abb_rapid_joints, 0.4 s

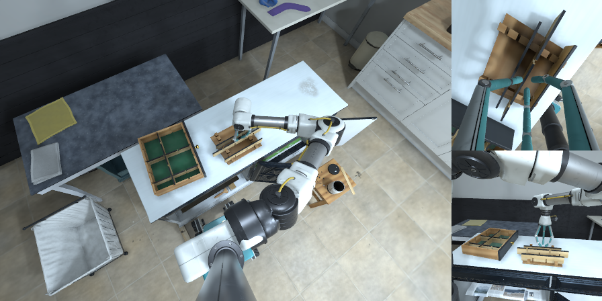R joints 62 68 -82 120 72 -79 -131, 463 -337 99, -1 0 -100, -100 -5 1, 22, tips 0 -18 200, 15 9 200, -15 9 200. Torso joints 457. Camera 29 -37 1157, 34 -17 -92, -45 -89 0
MoveAbsJ [62.1,68.5,-82.4,119.8,71.9,-79.2,-130.8], vmax, fine, tool0;
g_MoveTo 22.5;
Set_thumb [0.0,-17.7,200.0];
Set_index [15.4,9.1,199.6];
Set_middle [-14.7,9.1,199.6];
Set_torso [457.1];

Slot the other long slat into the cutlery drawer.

MoveAbsJ [60.5,68.8,-83.1,118.4,70.2,-77.3,-133.0], vmax, fine, tool0;
g_MoveTo 22.4;
Set_thumb [0.0,-17.8,200.0];
Set_index [15.7,9.9,199.0];
Set_middle [-14.7,8.9,199.7];
